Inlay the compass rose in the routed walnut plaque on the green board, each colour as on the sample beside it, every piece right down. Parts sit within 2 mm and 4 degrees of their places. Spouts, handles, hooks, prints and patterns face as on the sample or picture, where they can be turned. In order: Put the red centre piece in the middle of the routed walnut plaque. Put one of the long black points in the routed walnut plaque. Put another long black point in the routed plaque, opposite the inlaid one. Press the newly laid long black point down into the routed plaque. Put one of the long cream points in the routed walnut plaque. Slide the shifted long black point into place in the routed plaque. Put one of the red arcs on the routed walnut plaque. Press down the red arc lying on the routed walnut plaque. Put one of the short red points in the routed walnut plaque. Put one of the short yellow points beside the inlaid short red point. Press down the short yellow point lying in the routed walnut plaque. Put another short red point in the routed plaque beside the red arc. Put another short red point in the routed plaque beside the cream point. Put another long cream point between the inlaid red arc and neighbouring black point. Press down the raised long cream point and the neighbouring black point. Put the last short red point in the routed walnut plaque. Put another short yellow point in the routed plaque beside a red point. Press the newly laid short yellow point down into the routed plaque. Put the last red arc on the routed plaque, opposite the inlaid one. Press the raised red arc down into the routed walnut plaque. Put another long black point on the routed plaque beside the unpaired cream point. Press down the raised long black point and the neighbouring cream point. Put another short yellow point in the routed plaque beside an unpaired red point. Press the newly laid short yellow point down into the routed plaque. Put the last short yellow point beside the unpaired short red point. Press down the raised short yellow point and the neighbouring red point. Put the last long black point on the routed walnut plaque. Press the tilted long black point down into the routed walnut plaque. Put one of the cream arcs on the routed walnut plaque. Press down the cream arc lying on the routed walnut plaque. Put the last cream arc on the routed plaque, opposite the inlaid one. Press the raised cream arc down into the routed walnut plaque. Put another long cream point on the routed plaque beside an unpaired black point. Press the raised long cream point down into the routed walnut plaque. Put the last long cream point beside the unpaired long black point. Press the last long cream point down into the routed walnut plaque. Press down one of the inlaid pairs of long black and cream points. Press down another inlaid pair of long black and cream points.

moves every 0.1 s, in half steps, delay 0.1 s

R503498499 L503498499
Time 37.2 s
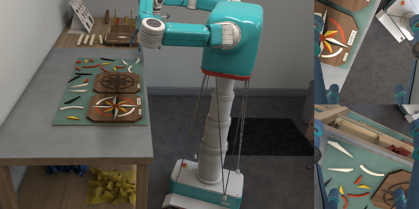C530 R502645719500600500469500405126t500427623i572500623m500572623r428500623e561601759 L490626613500600500530500595126t500573623i573500623m500427623r427500623e497590542

B500500497
B500500489
B500500476
R504496502 L504496502 B500499463
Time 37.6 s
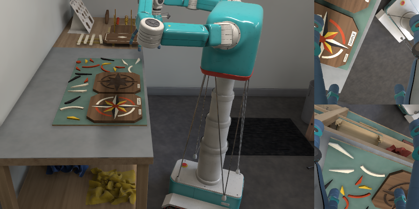C530 R504646720500600500468500405126t500427623i572500623m500572623r428500623e563602759 L490626614500600500532500595126t500573623i573500623m500427623r427500623e496590543

B500498454
B500497447
B500495439
R502498501 L499498502 B500493432
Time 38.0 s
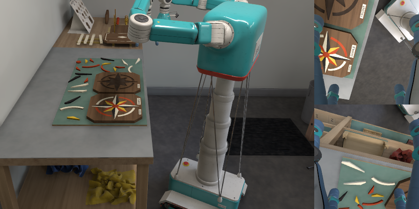C530 R518645732500600500454500411126t500427623i572500623m500572623r428500623e580602762 L488626630500600501546500589126t500573623i573500623m500427623r427500623e485590556

B500491430
B500488428
B501485427
B502483427
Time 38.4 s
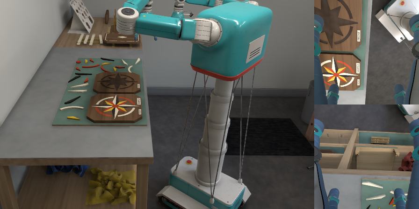C530 R541645746500600500436500424126t500427623i572500623m500572623r428500623e607602761 L489626653500600501564500577126t500573623i573500623m500427623r427500623e470590581

B502480432
L502498501 B502478441
B501475450
B500472458
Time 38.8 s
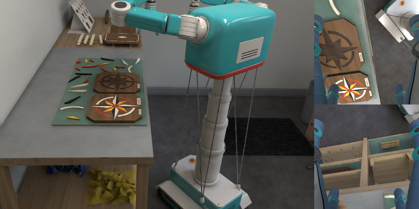C530 R566645756500600500420500440126t500427623i572500623m500572623r428500623e635602755 L495626676500600500580500561126t500573623i573500623m500427623r427500623e460590612

L499498497 B500471461
B500469468
B499467483
B499466495
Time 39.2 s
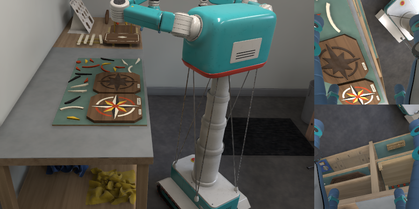C530 R578646759500600500414500449126t500427623i572500623m500572623r428500623e649601749 L499626687500600500586500552126t500573623i573500623m500427623r427500623e458590629

R498494495 B505466497
B517465500
B532465513
L493504510 B544467519
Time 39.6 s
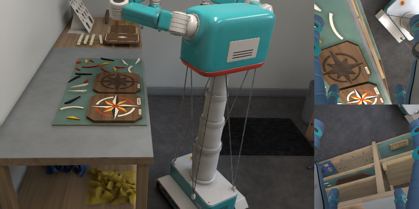C530 R581645763500600501412500452126t500427623i572500623m500572623r428500623e651601751 L499625695500600501588500548126t500573623i573500623m500427623r427500623e455590639

R490502506 L491502504 B550468520
R498498499 B550469521
B545470522
B535470523
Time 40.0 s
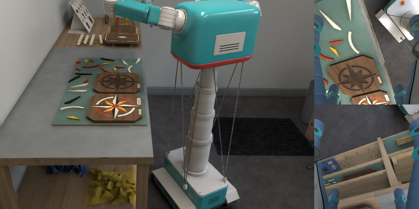C530 R570646785500600500412500453126t500427623i572500623m500572623r428500623e642602769 L488626717500600500588500547126t500573623i573500623m500427623r427500623e445590659

B521470523
hold
B500470527
B497472517
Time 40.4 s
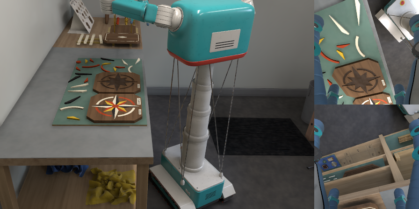C530 R561646791500600500414500449126t500427623i572500623m500572623r428500623e634601780 L482626720500600500586500551126t500573623i573500623m500427623r427500623e440590665

B497473512
B498474517
L501498498 B498474525
B497475532
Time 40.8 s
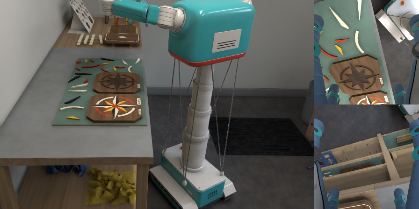C530 R556646791500600500416500445126t500427623i572500623m500572623r428500623e629601783 L480626716500600500584500555126t500573623i573500623m500427623r427500623e441590658

B496477532
R500498500 B497478533
B498480537
B498481548
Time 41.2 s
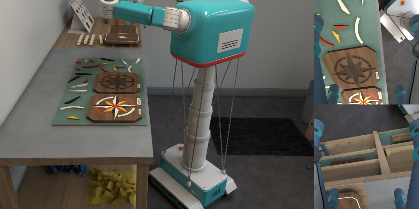C530 R543645787500600500423500436126t500427623i572500623m500572623r428500623e616602788 L476626704500600501577500564126t500573623i573500623m500427623r427500623e443590643

B497482554
L500498496 B497485554
R500498500 B498487554
B499489562
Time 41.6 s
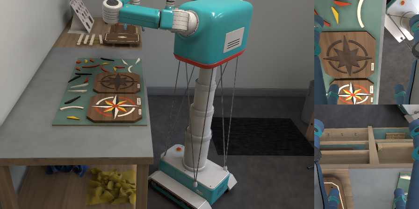C530 R525645780500600500434500425126t500427623i572500623m500572623r428500623e597602793 L472626687500600501566500576126t500573623i573500623m500427623r427500623e450590622

B500491569
B500493572
B500496575
R501498498 L500496500 B500499575
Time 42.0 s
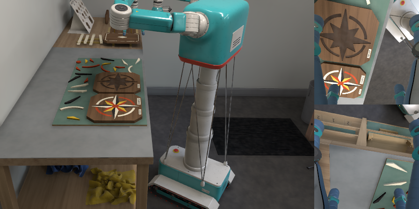C530 R502645767500600500452500412126t500427623i572500623m500572623r428500623e572602795 L471626665500600500548500588126t500573623i573500623m500427623r427500623e462590598

B501501576
R498498499 L499498497 B502504579
B502506581
B502509583
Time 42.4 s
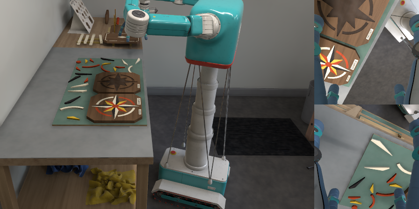C530 R481645747500600500474500404126t500427623i572500623m500572623r428500623e542602791 L474626641500600500526500596126t500573623i573500623m500427623r427500623e481590574

B502512583
B502515581
B501518576
R500498500 B500521575
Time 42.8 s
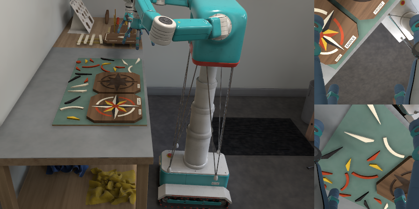C530 R461645720500600500500500400126t500427623i572500623m500572623r428500623e509602778 L483626615500600500500500600126t500573623i573500623m500427623r427500623e508590552

B500524573
B499527573
B499530571
R502498501 B499533576
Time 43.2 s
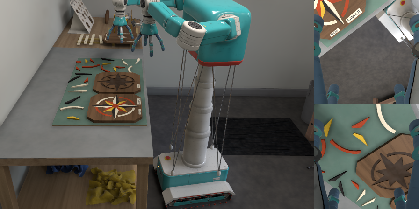C530 R450645692500600500524500403126t500427623i572500623m500572623r428500623e482602760 L496626596500600500476500597126t500573623i573500623m500427623r427500623e535590540

B500536576
B501539575
B503541577
L501498498 B505543573
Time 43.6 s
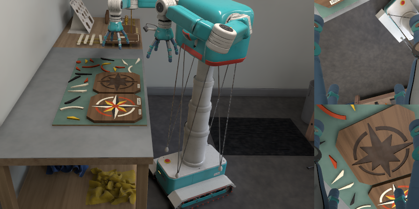C530 R447645664500600500546500411126t500427623i572500623m500572623r428500623e463602738 L514626581499600500454500589126t500573623i573500623m500427623r427500623e564590536

B507546557
B507549543
B506551537
B505553532
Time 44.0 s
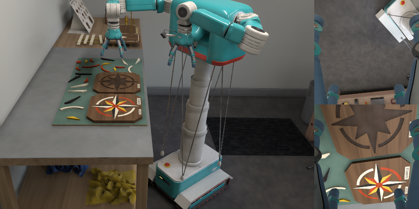C530 R449645633500600500566500424126t500427623i572500623m500572623r428500623e446602707 L533626568499600500434500575126t500573623i573500623m500427623r427500623e595590537

B505555529
R500498500 B504557526
L497498501 B503558522
B503560519
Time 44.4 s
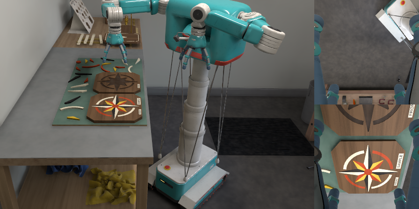C530 R452645614500600500576500435126t500427623i572500623m500572623r428500623e439602686 L545626562499600500424500565126t500573623i573500623m500427623r427500623e612590541

B503561517
B503563507
R499498502 B502564502
B501565497
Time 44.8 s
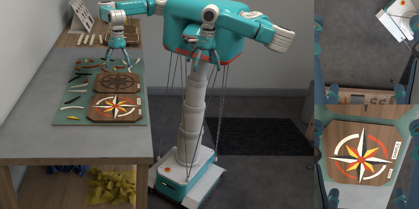C530 R457646601500600500582500443126t500427623i572500623m500572623r428500623e436602671 L554626558499600500418500557126t500573623i573500623m500427623r427500623e623590545

B500565498
B499565502
hold
hold
